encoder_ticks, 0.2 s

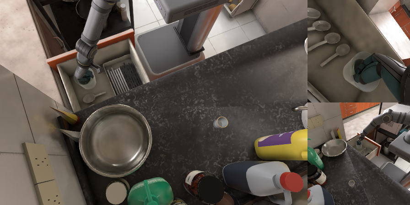R joints -24 80 -5 64 -9 16 30, 554 189 53, -27 -1 -96, 96 5 -27, 0, tips 14 27 106, 16 37 98, 4 36 95. Torso joints 520. Camera 472 628 950, -15 -22 -96, -91 42 5
1771,2957,1991,2773,1943,2234,2389,0,14,27,106,16,37,98,4,36,95,520

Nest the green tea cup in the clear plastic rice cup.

1771,2956,1991,2774,1943,2234,2389,8,8,21,104,15,45,102,2,45,101,520
